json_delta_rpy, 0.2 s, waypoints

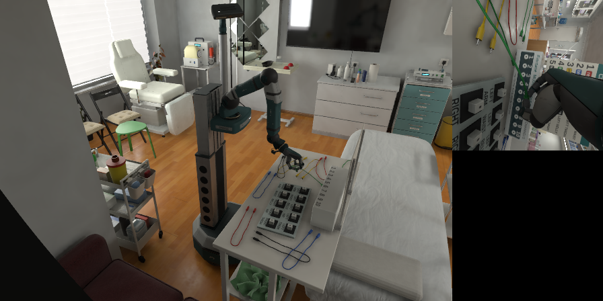R 544 -175 975, 35 -67 -66, 89 46 0, 1, tips 18 36 106, 18 59 107, 7 45 63. Base. Camera 770 -1611 1915, -37 79 -49, 91 41 -3

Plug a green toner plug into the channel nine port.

{"arm": {"position": {"x": -44.6, "y": -29.6, "z": 24.8}, "rotation": {"roll": -0.3, "pitch": 0.2, "yaw": -0.8}, "grip": 0.00, "thumb": {"thumb_x": 1.0, "thumb_y": 13.0, "thumb_z": -7.0}, "index": {"index_x": 2.0, "index_y": -11.0, "index_z": -5.9}, "middle": {"middle_x": 0.0, "middle_y": 0.3, "middle_z": 0.7}}}
